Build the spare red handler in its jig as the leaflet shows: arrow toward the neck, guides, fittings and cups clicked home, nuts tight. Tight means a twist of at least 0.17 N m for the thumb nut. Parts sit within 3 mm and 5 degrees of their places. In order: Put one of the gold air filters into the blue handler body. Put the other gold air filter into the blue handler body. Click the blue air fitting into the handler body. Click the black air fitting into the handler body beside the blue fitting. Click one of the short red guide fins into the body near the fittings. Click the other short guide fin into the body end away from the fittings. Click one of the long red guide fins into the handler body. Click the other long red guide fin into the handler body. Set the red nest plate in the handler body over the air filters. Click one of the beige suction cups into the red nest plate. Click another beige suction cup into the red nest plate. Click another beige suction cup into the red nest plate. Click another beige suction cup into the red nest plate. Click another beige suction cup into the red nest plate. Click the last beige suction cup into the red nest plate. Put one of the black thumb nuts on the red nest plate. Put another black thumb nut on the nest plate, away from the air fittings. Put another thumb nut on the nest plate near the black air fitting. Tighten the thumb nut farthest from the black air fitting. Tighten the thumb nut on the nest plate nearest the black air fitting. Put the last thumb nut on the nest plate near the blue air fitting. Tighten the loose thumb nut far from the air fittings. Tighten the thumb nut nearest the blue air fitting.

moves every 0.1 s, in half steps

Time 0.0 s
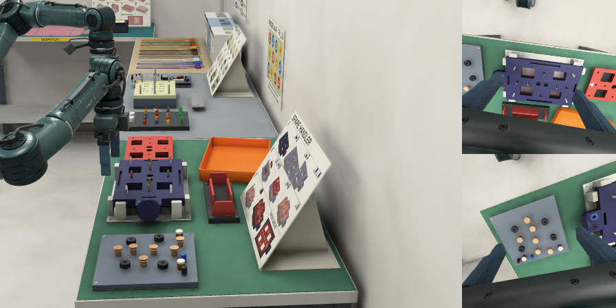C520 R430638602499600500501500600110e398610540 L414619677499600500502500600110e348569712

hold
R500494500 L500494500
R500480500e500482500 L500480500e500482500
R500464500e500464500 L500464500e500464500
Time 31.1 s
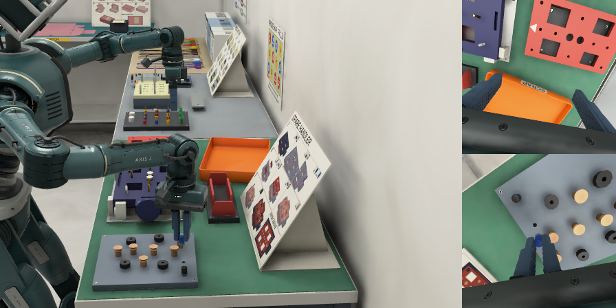C520 R470675588500600501402499520011e409614546 L455644754500600500491500600110e394606795

R462456572500516500500
R454466590500520502500
R451472598500520500500
R449478596500520500500e533494522
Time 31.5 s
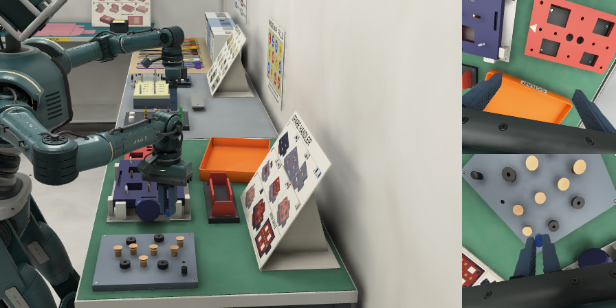C520 R460668607500600500406500534011e413613548 L455644754500600500491500600110e394606795

R447484598502520500500e539494528
R449488598502520502500e548500540
R449492600500520502500e554504547
R449500600500520500500e557504557
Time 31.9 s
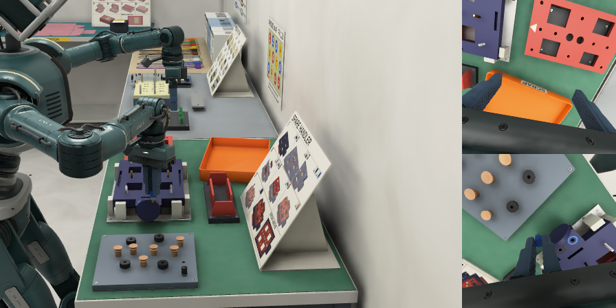C520 R449666629499600500412500547011e423613557 L455644754500600500491500600110e394606795

R454510588502518500500
R462516572502516500500
R476522549502512500500
R489522525500508500500
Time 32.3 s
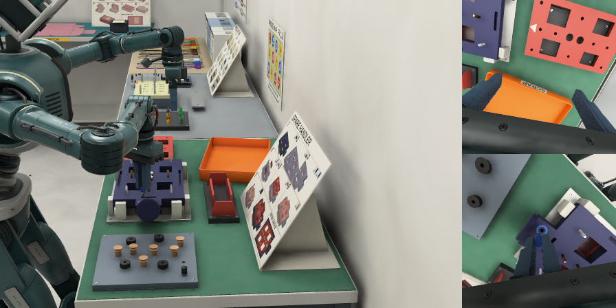C520 R442669642500600500417500556011e432616567 L455644754500600500491500600110e394606795

R496514508
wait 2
R500500500
hold
R498504500
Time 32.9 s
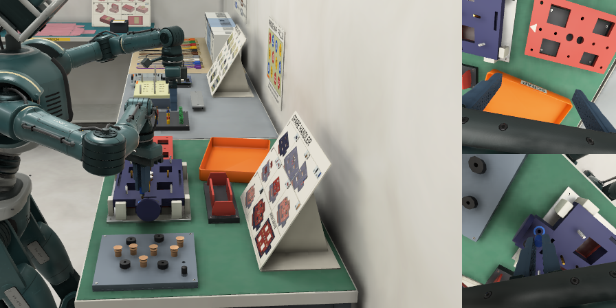C520 R442671643500600500418500557011e433617569 L455644754500600500491500600110e394606795

R498506498502500500500
R498508498
R500510500
R500514502
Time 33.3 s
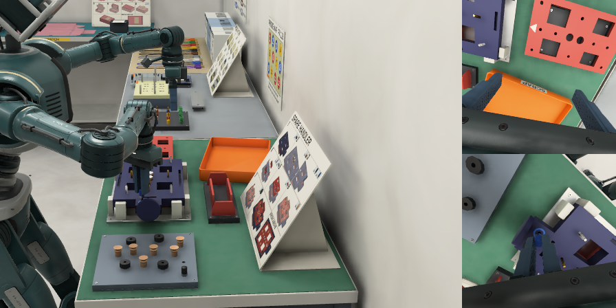C520 R441672643500600501418499557011e432618568 L454644754500600500491500600110e394606795

R500516502
R500516500
R500514500
R500510500
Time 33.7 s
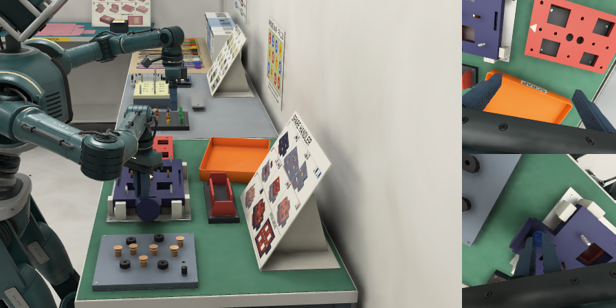C520 R441676643500600501418499557011e432619568 L454644754500600500491500600110e394606795

hold
hold
R500500500
R500498500
R500496500
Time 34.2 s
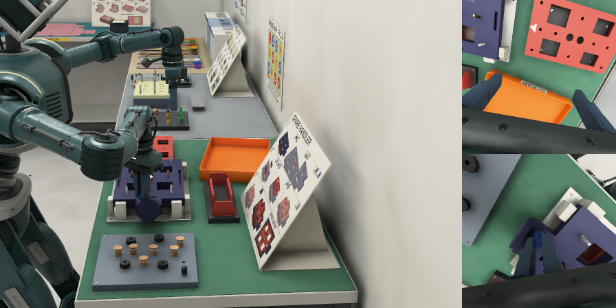C520 R441675643499600501418499557011e432619568 L455644754500600500491500600110e394606795

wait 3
R500500500
R500502500500500500515
R500502500500500500513
hold
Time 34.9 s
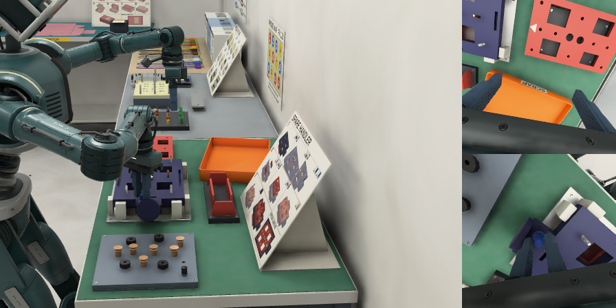C520 R441676643500600501418499557024e432619568 L455644754500600500491500600110e394606795

hold
R500498500
R500484500
R500470496
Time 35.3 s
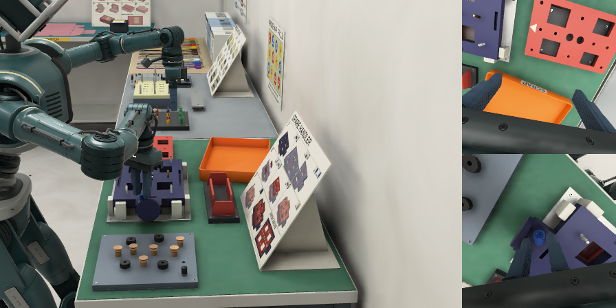C520 R441673643500600501418499557024e432619568 L455644754500600500491500600110e394606795

R509468476
R520474453
R532484429
R538492414
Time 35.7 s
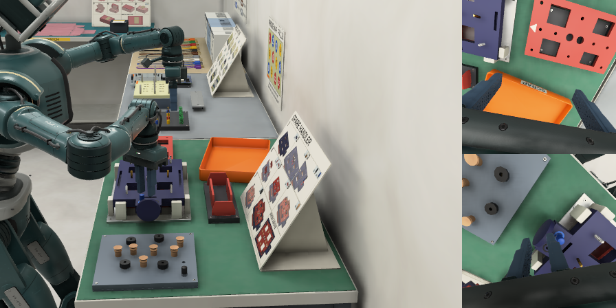C520 R447669631500600501418499557024e427616560 L455644754500600500491500600110e394606795

R539496408
R541500406e444486449
R541504406498500500500e450488459
R543506408e456494468
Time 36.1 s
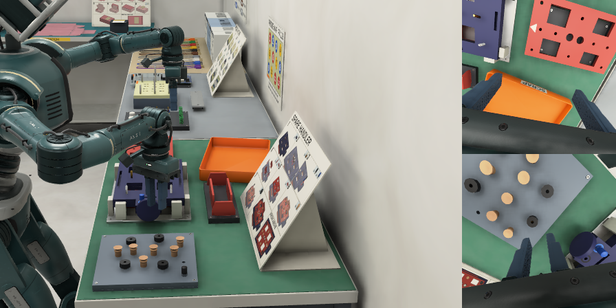C520 R455669611499600501418499557024e415613549 L455644754500600500491500600110e394606795

R541508408e459492472
R541510408
R540512410500500502500
R540516410
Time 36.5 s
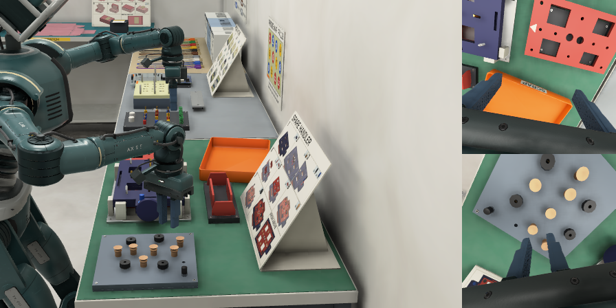C520 R464671591498600501418498557024e407612544 L454644754500600500491500600110e394606795

R538520410
R538522412
R534526424
R527528441
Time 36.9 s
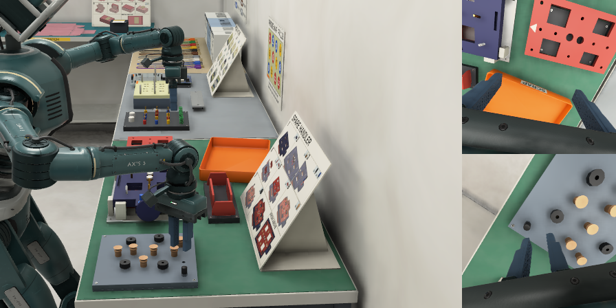C520 R472676573499600501418498557024e405613543 L455644754500600500491500600110e394606795

R516526463
R507522482
R502512492
hold
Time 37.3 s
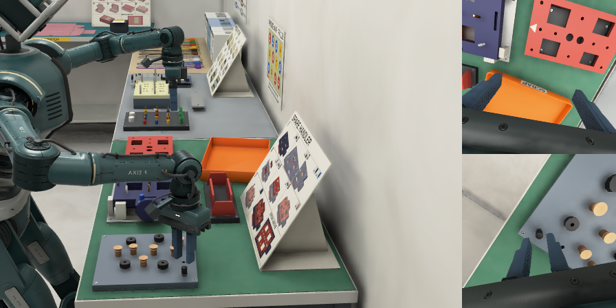C520 R474680569499600501418499557024e405615543 L455644754500600500491500600110e394606795

hold
hold
R502514502
R502528504498500500500
R500532502
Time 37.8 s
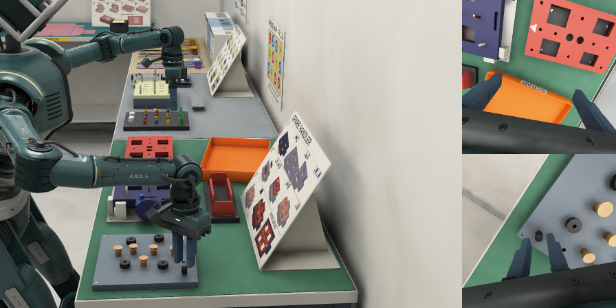C520 R474684569499600500418499557024e405616543 L455644754500600500491500600110e394606795

R500526500
R500516500
R500506500
R500502500
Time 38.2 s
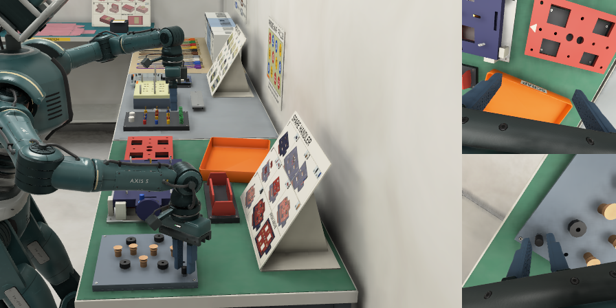C520 R474687569499600500418499557024e406617544 L455644754500600500491500600110e394606795

R500500500500500500476
R500500500
hold
hold
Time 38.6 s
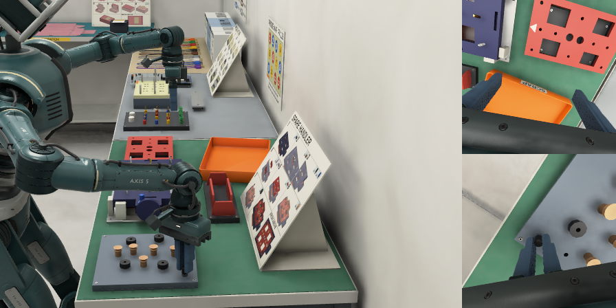C520 R474687569499600500418499557012e406617544 L455644754500600500491500600110e394606795

hold
hold
R500492500
R500480500
R500462500
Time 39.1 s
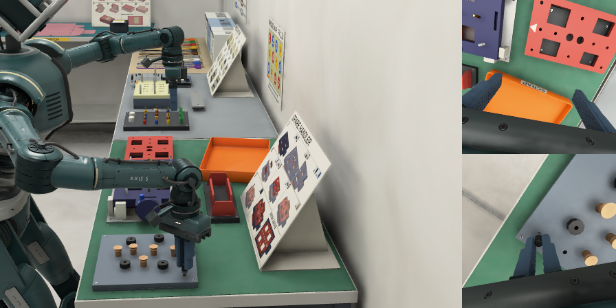C520 R474684569499600500418499557012e406616544 L455644754500600500491500600110e394606795

R498448504
R491446528e500478498
R483450553e502482500
R476456579e510490504
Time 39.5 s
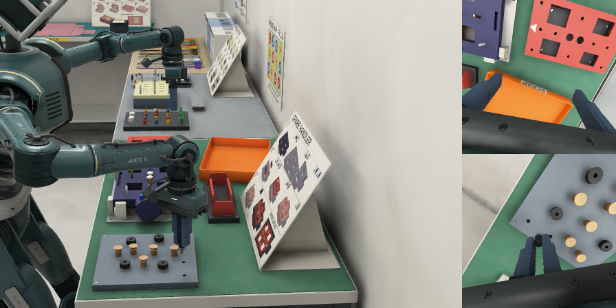C520 R471673577499600500418500557012e405613543 L455644754500600500491500600110e394606795

R469466595
R467474602
R467478604500500500500
R467482606
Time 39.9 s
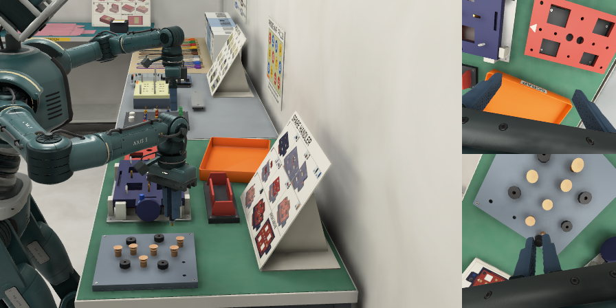C520 R464667600499600499418500557012e411612546 L454644754500600500491500600110e394606795

R467486606
R465490606e552500541
R465492606e554496545
R465498606
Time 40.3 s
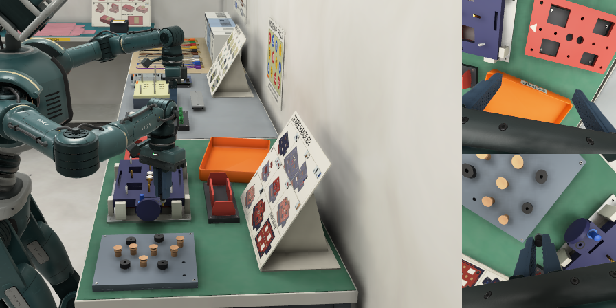C520 R457665623499600499418500557012e422612555 L455644754500600500491500600110e394606795

R467504604
R471516595
R476524579
R483526551
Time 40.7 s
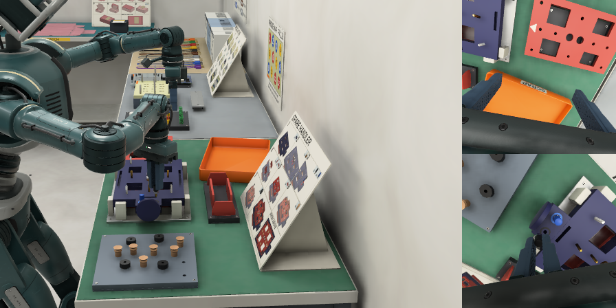C520 R451669642499600499418499557012e433615569 L455644754500600500491500600110e394606795

R493524524
R498516508
hold
hold
hold
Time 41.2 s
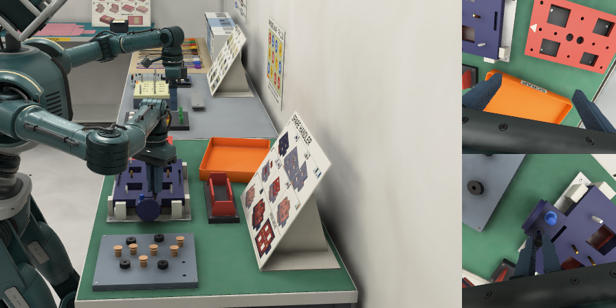C520 R450671644499600500418499557012e435617571 L455644754500600500491500600110e394606795

hold
R500502498502500498500
R500506498
R500508498500500500500
R500512500
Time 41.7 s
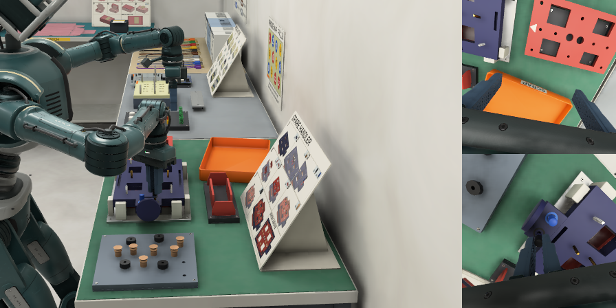C520 R450672643499600500418499557012e434618570 L454644754500600500491500600110e394606795

R500514500
R500516500
R500516500
hold
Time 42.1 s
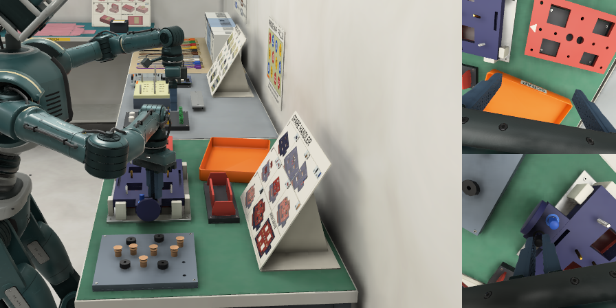C520 R450675643499600500418499557012e434619571 L454644754500600500491500600110e394606795

hold
hold
R500500500
R500496500
hold
hold
R500496500
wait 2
R500498500 L507506488500500500460
